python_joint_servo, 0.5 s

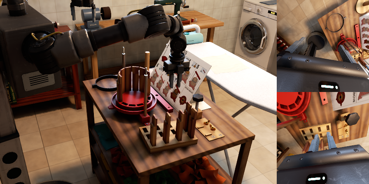R joints 109 24 -128 74 -65 24 -116, 626 -290 1028, 0 0 -100, 97 -23 0, 26. L joints 144 38 -128 116 -72 36 -161, 450 310 1219, 0 0 -100, 65 -76 0, 110. Torso joints 802. Base. Camera -183 -1204 1681, 48 72 -50, 84 -55 1
right.servo_j([1.897, 0.411, -2.234, 1.298, -1.132, 0.425, -2.024])
right.gripper.move(0.026)
left.servo_j([2.520, 0.671, -2.238, 2.026, -1.261, 0.631, -2.804])
left.gripper.move(0.110)
torso.move(0.802)
base.move(0.000, 0.000, 0.000)

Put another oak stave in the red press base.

right.servo_j([1.838, 0.532, -2.267, 1.160, -1.140, 0.421, -2.231])
left.servo_j([2.518, 0.673, -2.239, 2.027, -1.260, 0.628, -2.804])
torso.move(0.803)
